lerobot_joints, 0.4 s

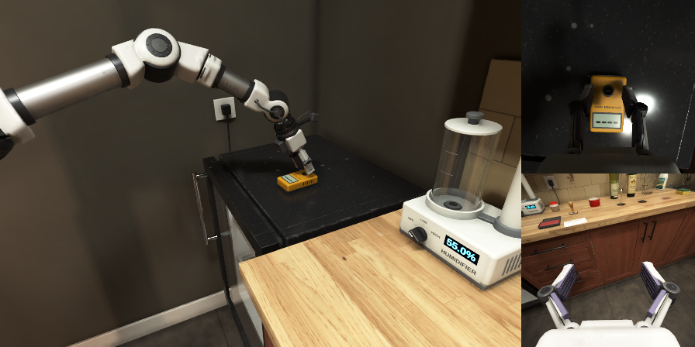R joints 129 46 126 124 -55 -18, 570 -305 1007, 86 45 -24, 46 -89 -4, 96. L joints 127 59 60 129 35 28, 529 799 938, 26 31 -91, 76 -65 0, 46. Torso joints 686. Camera 755 -28 1338, -37 82 -44, 92 38 -7
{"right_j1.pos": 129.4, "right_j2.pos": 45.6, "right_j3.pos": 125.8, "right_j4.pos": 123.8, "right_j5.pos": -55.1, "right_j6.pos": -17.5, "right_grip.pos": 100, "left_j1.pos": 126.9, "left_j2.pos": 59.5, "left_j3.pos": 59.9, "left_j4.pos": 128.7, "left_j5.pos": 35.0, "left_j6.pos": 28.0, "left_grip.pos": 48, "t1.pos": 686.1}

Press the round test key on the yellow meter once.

{"right_j1.pos": 129.5, "right_j2.pos": 45.7, "right_j3.pos": 125.9, "right_j4.pos": 123.8, "right_j5.pos": -55.0, "right_j6.pos": -17.6, "right_grip.pos": 100, "left_j1.pos": 124.4, "left_j2.pos": 58.5, "left_j3.pos": 57.0, "left_j4.pos": 134.2, "left_j5.pos": 34.8, "left_j6.pos": 24.2, "left_grip.pos": 0, "t1.pos": 686.1}
